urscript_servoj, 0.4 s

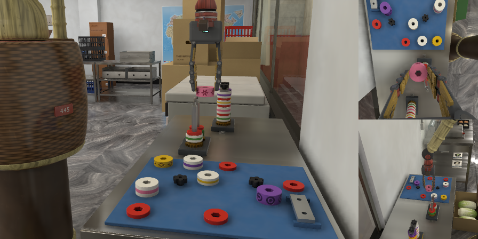R joints -31 19 38 91 -1 31 -83, 496 285 226, 1 0 -100, -91 -41 -1, 52. Torso joints 490. Base. Camera 935 -570 361, -51 82 -25, 85 53 0
servoj([-0.5493, 0.3363, 0.6700, 1.5837, -0.0089, 0.5374, -1.4406])
rq_move(154)
set_torso([0.490])
set_base([0.000, 0.000, 0.0000])

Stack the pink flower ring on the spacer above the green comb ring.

servoj([-0.7044, 0.3212, 0.6828, 1.6073, 0.0044, 0.5173, -1.2586])
rq_move(172)
